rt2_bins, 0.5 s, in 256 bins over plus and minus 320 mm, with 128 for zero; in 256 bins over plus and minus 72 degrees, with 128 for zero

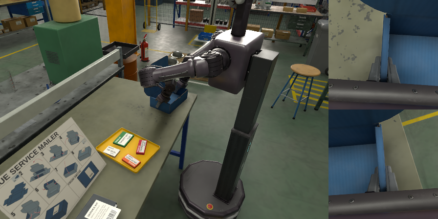R 471 -118 893, 42 2 -91, 6 -100 1, 9. L 457 127 893, 43 4 -90, 4 -100 -3, 10. Base. Camera -308 1118 1742, 48 -66 -58, -80 -60 3

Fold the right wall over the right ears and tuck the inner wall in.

0 128 128 126 126 128 129 201 128 128 128 128 128 128 236 128 128 128
